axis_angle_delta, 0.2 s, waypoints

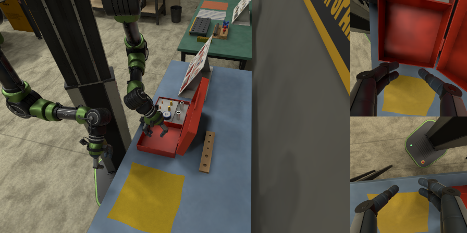R 299 -4 122, 0 0 -100, -84 54 0, 40, tips 0 -29 145, 12 28 147, -12 28 147. L 241 255 148, 0 0 -100, 48 87 0, 40, tips 0 29 145, 12 -28 147, -12 -28 147. Base. Camera 857 157 947, -64 21 -74, 31 95 0

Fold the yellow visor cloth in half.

right position: 0.0 0.0 0.0; rotation: -0.93 -0.38 0.00 0.2; gripper: 4.0; thumb: 0.0 0.0 0.0; index: 0.0 0.0 0.0; middle: 0.0 0.0 0.0
left position: 0.0 0.0 0.0; rotation: -0.93 -0.38 -0.01 0.2; gripper: 4.0; thumb: 0.0 0.0 0.0; index: 0.0 0.0 0.0; middle: 0.0 0.0 0.0
base: 0.1 -0.3 -0.9
